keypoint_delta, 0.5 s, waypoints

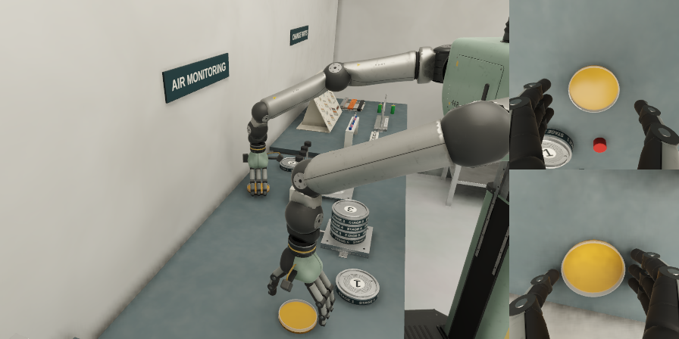R 10 659 1238, 1 100 -1, 2 -1 -100, 98, tips 0 -60 145, 23 58 147, 0 57 147, -23 57 147. L 97 625 607, 0 100 0, -86 0 52, 117, tips 0 68 146, 23 -67 147, 0 -67 147, -23 -67 147. Base. Camera 681, 0 43 90, 100 1 0

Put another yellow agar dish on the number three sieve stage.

R501502500499501485498501515t500504500i500479500m500493500r500479500 L501500500510500494489500507t500495501i500502500m500502500r500503500
